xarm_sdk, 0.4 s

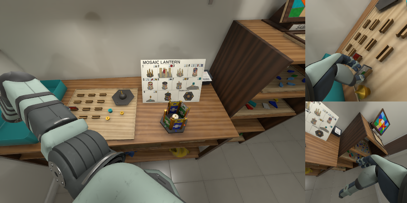R 404 -251 422, 1 0 -100, 100 0 1, 81, tips 13 -10 103, 18 89 104, 3 90 105, -11 90 102. L 128 703 47, -1 0 -100, -82 -57 1, 19, tips 12 -24 104, 20 -55 105, 5 -55 105, -8 -34 55. Base. Head 33 53. Camera 114 42 684, 51 33 -80, 55 -84 0
right.set_servo_cartesian([403.9, -250.9, 422.1, 179.6, 0.1, 90.0])
right.set_gripper_position(850)
right.move_thumb(12.5, -10.3, 103.3)
right.move_index(17.8, 89.0, 104.3)
right.move_middle(3.3, 89.6, 105.3)
right.move_ring(-10.6, 89.9, 102.2)
left.set_servo_cartesian([127.6, 703.4, 47.2, 179.5, 0.4, -55.3])
left.set_gripper_position(199)
left.move_thumb(12.3, -23.6, 104.2)
left.move_index(19.8, -54.9, 105.2)
left.move_middle(5.2, -55.4, 105.3)
left.move_ring(-8.2, -33.8, 55.4)
base.move(0.0, 0.0, 0.0)
head.move(33.1, 52.7)

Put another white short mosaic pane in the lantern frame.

right.set_servo_cartesian([403.9, -250.7, 422.1, 179.6, 0.1, 90.0])
left.set_servo_cartesian([128.9, 702.7, 41.9, 179.9, -0.1, -55.8])
left.set_gripper_position(99)
left.move_thumb(12.3, -27.7, 104.2)
left.move_index(19.8, -49.3, 105.2)
left.move_middle(5.2, -50.4, 105.3)
left.move_ring(-8.2, -33.8, 55.5)
